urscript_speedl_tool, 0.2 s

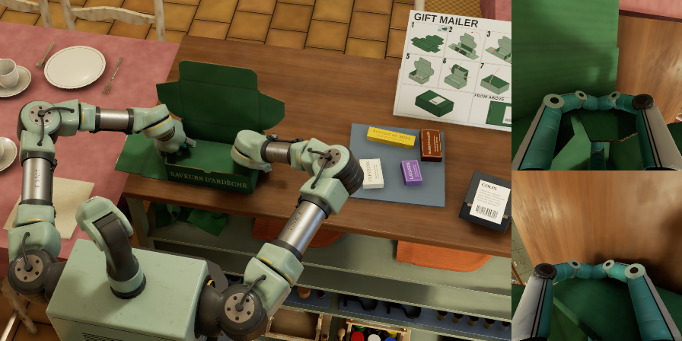R -19 1531 1249, 13 80 58, -65 51 -56, 7, tips 0 -14 133, 5 -4 133, -13 7 131. L -257 1535 1290, 10 90 43, -30 -38 87, 1, tips 0 8 132, 6 -2 132, -10 -4 132. Base. Camera 1555, -2 79 61, 100 3 0

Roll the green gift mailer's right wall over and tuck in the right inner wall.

speedl(in_tool([-0.004, 0.002, -0.001, 0.00, 0.00, 0.00]), a=5) # right
rq_move(255) # right
set_thumb([0.000, 0.000, 0.000]) # right
set_index([0.000, 0.000, 0.000]) # right
set_middle([0.000, 0.000, 0.000]) # right
speedl(in_tool([0.004, 0.003, 0.001, 0.00, 0.00, 0.00]), a=5) # left
rq_move(255) # left
set_thumb([0.000, 0.000, 0.000]) # left
set_index([0.000, 0.000, 0.000]) # left
set_middle([0.000, 0.000, 0.000]) # left
set_base([0.002, -0.009, 0.00])
